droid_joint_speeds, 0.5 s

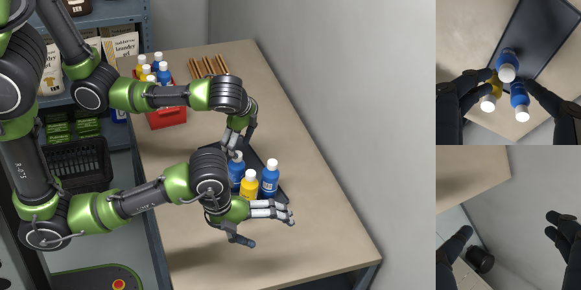R joints 9 -7 125 0 -106 -1, 524 -289 238, 78 -11 -62, 61 -9 78, 100, tips 0 -59 146, 12 58 147, -12 58 147. L joints -30 14 94 -36 -90 -119, 544 31 174, 0 0 -100, 80 60 0, 42, tips 0 30 145, 12 -29 146, -12 -29 147. Torso joints 800. Base. Camera 249 -890 1153, 17 68 -71, 98 -22 3

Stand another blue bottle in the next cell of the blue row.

[0.00, 0.00, 0.00, 0.00, 0.00, 0.00, 0.21, 0.000, 0.000, 0.000, 0.000, 0.000, 0.000, 0.000, 0.000, 0.000, -0.01, -0.03, -0.11, 0.00, 0.11, 0.09, 0.74, 0.000, -0.010, 0.000, 0.000, 0.010, 0.000, 0.000, 0.011, 0.000, 0.000, 0.000, 0.000, 0.000]
